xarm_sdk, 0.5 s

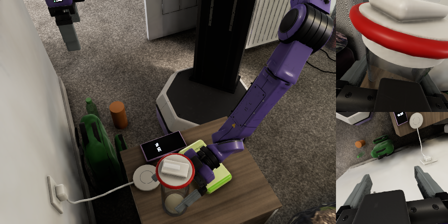R 551 -203 454, 0 0 -100, 82 57 0, 94. L 703 100 137, 84 -49 -26, -50 -86 0, 94. Camera 971 233 888, -54 -26 -80, -41 91 -2
right.set_servo_cartesian([550.6, -203.0, 454.4, -180.0, -0.1, 125.0])
right.set_gripper_position(850)
left.set_servo_cartesian([703.2, 100.4, 136.8, -179.5, -75.1, -30.7])
left.set_gripper_position(849)

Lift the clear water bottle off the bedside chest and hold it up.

right.set_servo_cartesian([550.4, -203.1, 454.5, -180.0, -0.1, 125.0])
left.set_servo_cartesian([700.3, 102.7, 130.3, -179.5, -75.1, -30.6])
